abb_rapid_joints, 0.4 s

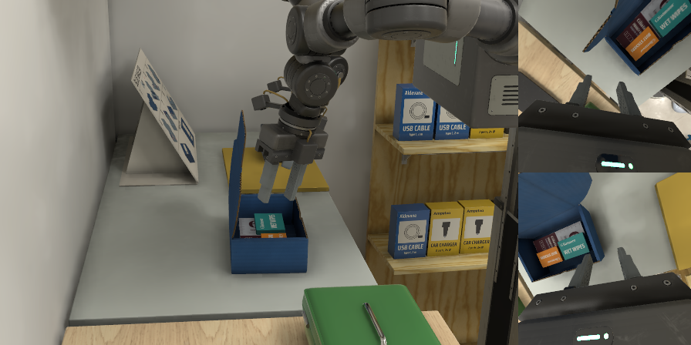R joints 105 0 -119 128 -69 -22 45, 425 -67 1019, 34 2 -94, -16 -98 -8, 46. L joints 109 41 -116 124 -63 -8 -70, 488 246 1064, 22 -10 -97, -86 -50 -14, 46. Torso joints 847. Camera 644 1407 1515, -10 -94 -33, -99 10 1
T_ROB_R: MoveAbsJ [104.8,-0.2,-118.8,127.8,-68.9,-22.1,45.5], vmax, fine, tool0;
T_ROB_R: g_MoveTo 46.1;
T_ROB_L: MoveAbsJ [108.5,40.8,-116.1,124.0,-63.1,-7.6,-70.3], vmax, fine, tool0;
T_ROB_L: g_MoveTo 46.0;
Set_torso [847.5];

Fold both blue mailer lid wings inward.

T_ROB_R: MoveAbsJ [107.7,13.7,-116.9,128.7,-64.1,-16.2,-12.9], vmax, fine, tool0;
T_ROB_L: MoveAbsJ [110.5,37.6,-116.5,117.6,-62.4,-1.6,-87.6], vmax, fine, tool0;
